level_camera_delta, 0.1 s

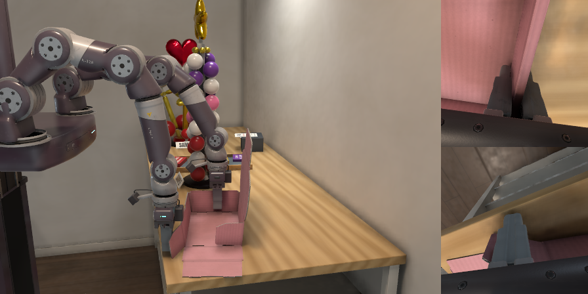R -150 550 1055, 0 100 0, 2 0 100, 0. L -16 541 1328, -1 100 -1, 0 1 100, 13. Base. Camera 572, 0 25 97, 100 1 0

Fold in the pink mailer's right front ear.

R538500480500500499501 L500500500500500500495 B500500500
